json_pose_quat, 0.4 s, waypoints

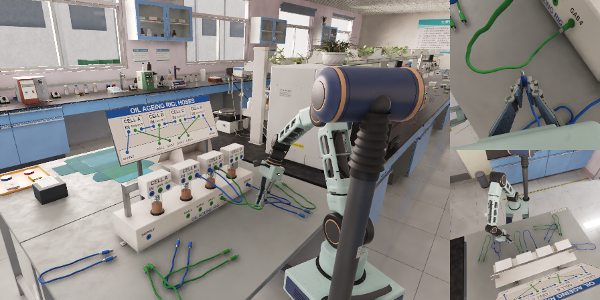R 480 2 72, 0 31 -95, 100 2 0, 12. Base. Camera -441 663 727, 83 -43 -34, -45 -89 2
{"arm": {"position": [0.480, 0.002, 0.072], "rotation": [0.109, -0.690, -0.707, -0.109], "gripper": 0.012}, "base": [0.000, 0.000, 0.000]}

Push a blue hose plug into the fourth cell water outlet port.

{"arm": {"position": [0.535, -0.009, 0.137], "rotation": [0.080, -0.847, -0.508, -0.137], "gripper": 0.000}}
